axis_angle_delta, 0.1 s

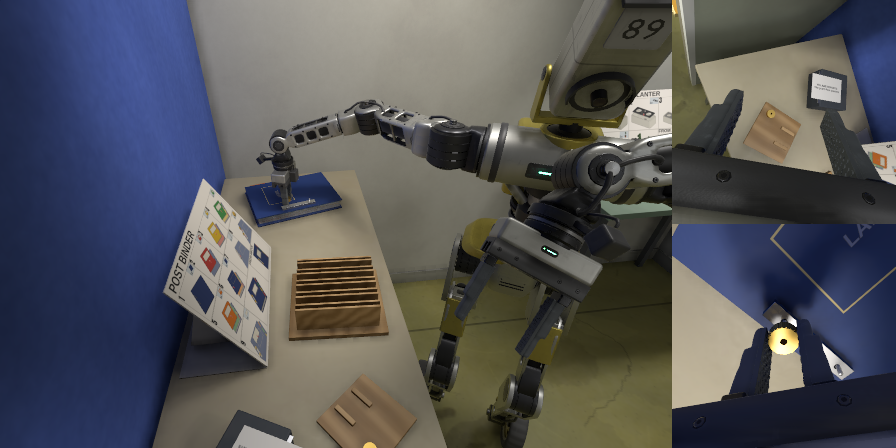R -39 -731 876, 0 0 -100, -98 -19 0, 24. L 532 -84 1179, 60 -28 -75, -4 -95 32, 70. Base. Camera 863 -138 1540, -74 -34 -59, -40 92 -2

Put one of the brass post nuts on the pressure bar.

right position: -0.1 0.1 -0.7; rotation: -0.37 0.17 -0.91 0.1; gripper: 0.0
left position: 0.0 0.0 0.0
base: 0.0 0.0 0.0
